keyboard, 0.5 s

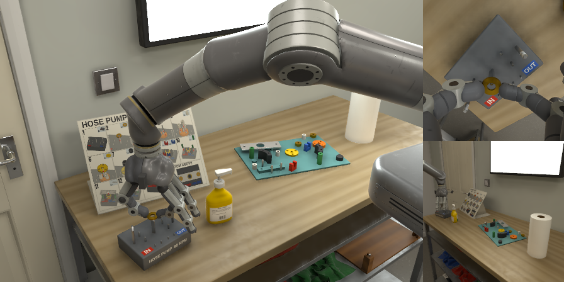R -148 610 787, -1 100 1, 99 1 -12, 18, tips 0 -24 158, 30 99 175, 0 17 160, -30 98 175. Base. Camera 1535, -1 46 89, 100 1 0

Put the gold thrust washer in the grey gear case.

> f13 x14
